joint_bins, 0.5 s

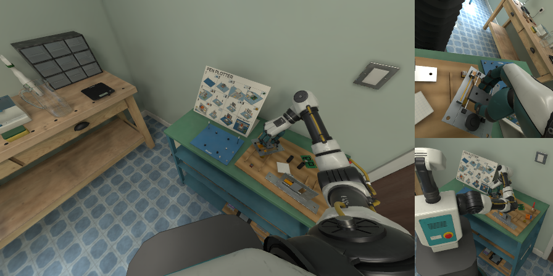R joints 26 49 84 88 -109 -80, 418 -420 117, -1 2 -100, 0 100 2, 27, tips 14 26 124, 23 68 125, 6 68 124, -10 43 56, -22 42 51. Torso joints 358. Base. Head -15 48. Camera 84 -24 655, 62 -17 -76, -26 -97 1

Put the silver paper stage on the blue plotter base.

128 128 128 128 128 128 33 128 128 128 128 128 128 128 128 128 128 128 128 128 128 128 128 101 93 172 128 128
